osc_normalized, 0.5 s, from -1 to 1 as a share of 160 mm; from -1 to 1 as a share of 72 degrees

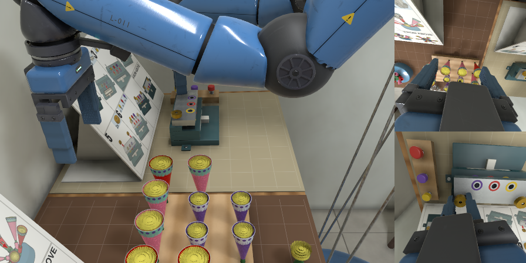R 531 -301 875, 0 0 -100, -31 95 0, 26. L 596 187 1039, 0 0 -100, 0 -100 0, 94. Base. Camera 343 629 1343, 13 -83 -55, -99 -12 -5

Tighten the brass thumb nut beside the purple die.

[0.000, 0.000, 0.000, 0.001, 0.004, -0.111, 0.12, 0.000, 0.000, 0.000, 0.000, 0.000, 0.000, -1.00, 0.000, 0.000, 0.000]
